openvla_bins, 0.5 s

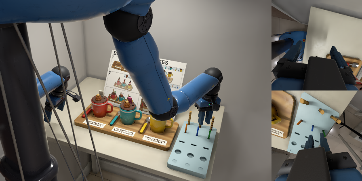R 305 136 1215, -3 86 51, 97 -11 23, 23. L -377 106 1258, -29 77 57, 34 -47 81, 94. Base. Camera 843, 3 -86 -51

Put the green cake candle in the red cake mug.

150 138 128 128 106 114 63 128 128 128 128 128 128 254 128 128 128
